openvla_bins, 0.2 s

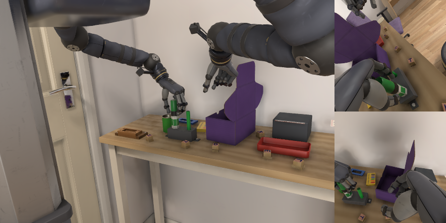R 144 -80 853, -30 76 58, 70 -24 67, 19, tips 15 23 124, 16 70 125, 6 44 74, -10 41 66, -22 39 59. L 26 -2 1043, 7 96 26, -82 -10 57, 36, tips 15 -21 125, 24 -72 126, 6 -72 125, -10 -40 66, -22 -39 60. Base. Camera 389, -7 -96 -26

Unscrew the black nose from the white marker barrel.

128 128 128 128 128 128 50 128 128 128 128 128 128 128 128 128 128 128 128 128 128 128 128 128 128 134 203 148 88 128 126 128 128 130 128 128 130 128 128 128 128 128 128 128 128 128 128
